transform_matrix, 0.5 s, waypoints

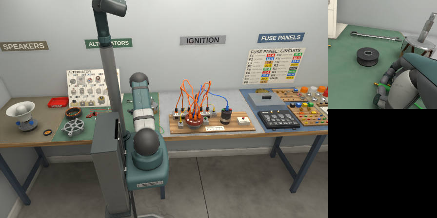R 16 634 856, -42 27 -87, 54 84 0, 0, tips 17 37 105, 19 56 108, 7 44 63. Base. Camera 50 -699 1895, 10 81 -58, 99 -14 -2
matrix: -0.731 0.539 -0.419 0.016 0.465 0.843 0.271 0.634 0.499 0.003 -0.866 0.856; gripper: 0.000; thumb: 0.017 0.037 0.105; index: 0.019 0.056 0.108; middle: 0.007 0.044 0.063
base: 0.000 0.000 0.000

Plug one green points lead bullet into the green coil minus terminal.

matrix: -0.668 0.592 -0.451 0.023 0.450 0.804 0.389 0.628 0.593 0.057 -0.803 0.907; thumb: 0.019 0.045 0.102; index: 0.021 0.046 0.101
base: 0.000 0.000 -0.001
